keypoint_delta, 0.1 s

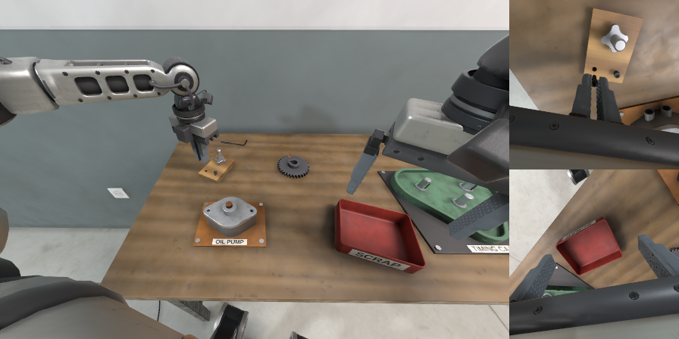R 194 194 135, 0 100 0, -83 -1 55, 110. L -148 320 382, 0 100 0, 87 0 -50, 9. Base. Head 19 44. Camera 1210, 0 70 72, 100 0 0

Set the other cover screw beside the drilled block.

R500500500 L500518500489499499511499499 B500500500
